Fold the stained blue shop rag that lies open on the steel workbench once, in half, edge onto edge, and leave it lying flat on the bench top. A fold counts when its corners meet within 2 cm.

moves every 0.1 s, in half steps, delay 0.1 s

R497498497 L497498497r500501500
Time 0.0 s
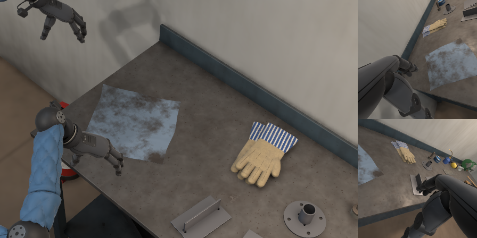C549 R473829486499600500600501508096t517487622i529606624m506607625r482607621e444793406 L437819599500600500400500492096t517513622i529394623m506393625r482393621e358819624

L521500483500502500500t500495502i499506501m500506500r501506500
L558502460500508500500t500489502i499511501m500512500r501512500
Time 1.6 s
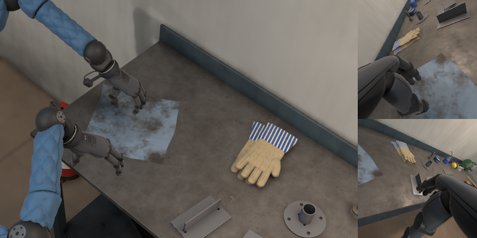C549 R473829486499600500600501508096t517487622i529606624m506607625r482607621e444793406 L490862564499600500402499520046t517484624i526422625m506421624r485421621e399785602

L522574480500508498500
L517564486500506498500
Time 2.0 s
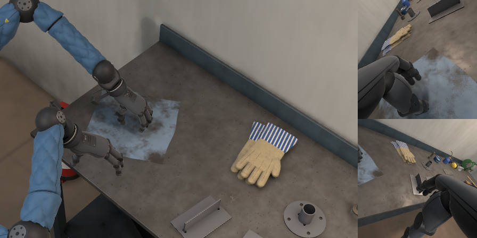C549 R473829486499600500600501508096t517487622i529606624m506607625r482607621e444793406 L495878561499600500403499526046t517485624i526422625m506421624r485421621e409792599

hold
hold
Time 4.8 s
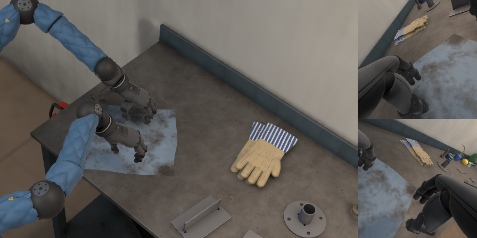C549 R492864523500600504600500499046t517516624i526578625m506579625r485579621e446811444 L498875569500600496400500505047t517485624i526421625m506422624r485421621e408797602

R508570515e492554529 L494510555498498500500
R505556511501502498500e493546522 L495516540
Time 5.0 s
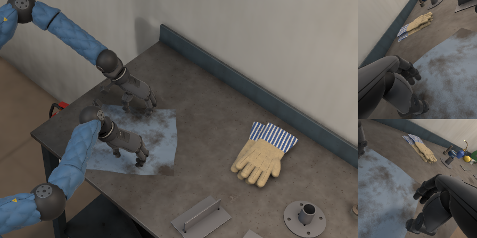C549 R494873526500600505600501496046t517515624i526578625m506579625r485578621e446819447 L498876577500600495400500505047t517485624i526421625m506422624r485421621e406799605

R501532504e496532511 L497510521500500500500
hold
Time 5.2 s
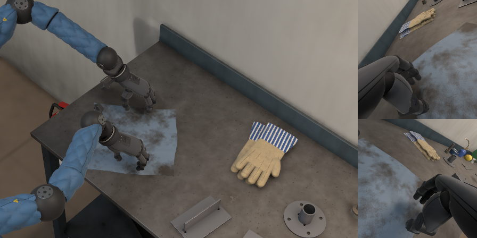C549 R494879527500600505600500496046t517515624i526578625m506579625r485578621e445824449 L498878581500600495400500504047t517485624i526421625m506422624r485421621e404801607

L497496497
hold
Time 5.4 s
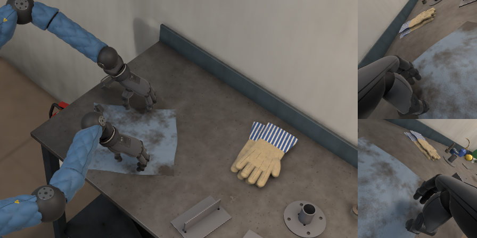C549 R494879527500600505600500496046t517515624i526578625m506579625r485578621e445825450 L498878581500600495400500505047t517485624i526421625m506422624r485421621e404802608

R498498499
hold
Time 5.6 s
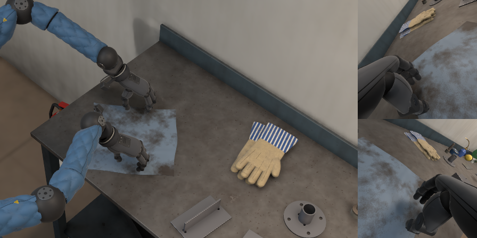C549 R494879527500600505600500496046t517515624i526578625m506579625r485578621e445825449 L498878581500600495400500505047t517485624i526421625m506422624r485421621e404802608

hold
hold
